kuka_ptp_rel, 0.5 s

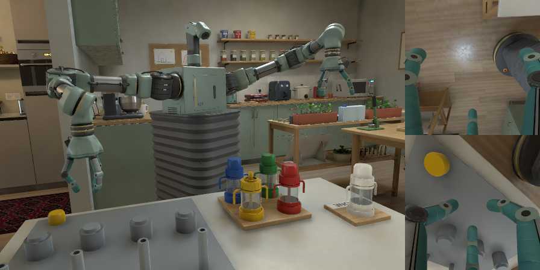R joints 73 108 -88 106 -115 90 82, 233 -612 110, 0 0 -100, 35 94 0, 50, tips 0 -33 147, 29 17 146, -28 16 146. L joints 117 47 -101 81 -119 128 -102, 526 338 337, 0 0 -100, 0 -100 0, 142, tips 0 82 147, 71 -41 147, -71 -41 147. Torso joints 327. Base. Camera 1006 -870 373, -72 67 -17, 68 73 -4

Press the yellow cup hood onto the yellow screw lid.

R: PTP_REL {A1 1.42, A2 1.49, A3 -7.27, A4 -12.57, A5 5.75, A6 -6.36, A7 -7.38}
R: GRIP(50.2)
L: PTP_REL {A1 0.03, A2 -0.04, A3 -0.04, A4 -0.14, A5 0.01, A6 0.03, A7 -0.12}
